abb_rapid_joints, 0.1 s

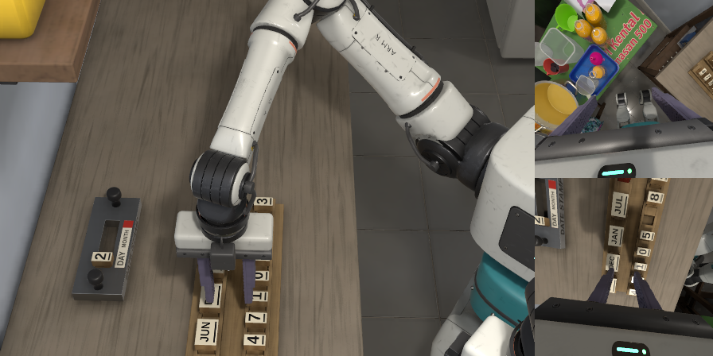R joints -15 134 8 109 -52 69 -19, 396 -380 82, 0 -1 -100, -65 76 -1, 46. L joints 144 10 -116 68 143 -100 50, 436 60 288, 0 0 -100, 0 -100 0, 128. Torso joints 212. Base. Camera 825 111 1072, -48 -46 -75, -67 74 -2
T_ROB_R: MoveAbsJ [-15.2,133.6,8.3,109.2,-52.4,68.6,-19.1], vmax, fine, tool0;
T_ROB_R: g_MoveTo 45.7;
T_ROB_L: MoveAbsJ [143.8,9.9,-116.2,68.1,143.1,-99.9,50.1], vmax, fine, tool0;
T_ROB_L: g_MoveTo 128.0;
Set_torso [211.8];
Set_base [0.0,0.0,0.0];

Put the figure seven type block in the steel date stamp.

T_ROB_R: MoveAbsJ [-15.5,132.8,12.5,113.6,-53.4,68.7,-12.4], vmax, fine, tool0;
